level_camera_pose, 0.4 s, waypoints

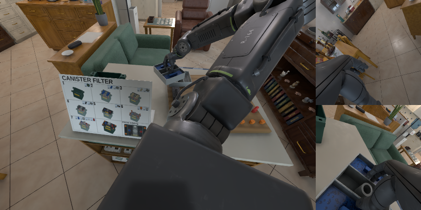R 63 400 582, -3 100 -6, -47 4 88, 40, tips 13 13 105, 20 66 105, 5 66 105, -9 35 47, -18 35 43. L -522 160 -83, 0 100 0, 89 0 -45, 81, tips 13 10 103, 18 -89 104, 3 -90 105, -11 -90 102, -24 -88 86. Base. Head -63 52. Camera 1404, 0 78 62, 100 0 0
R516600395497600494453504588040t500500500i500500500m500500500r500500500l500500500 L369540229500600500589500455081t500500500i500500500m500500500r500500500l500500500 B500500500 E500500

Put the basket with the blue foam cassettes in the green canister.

R497596389500600493416504555025t504540485i498478494m499479493r500499501 E501500
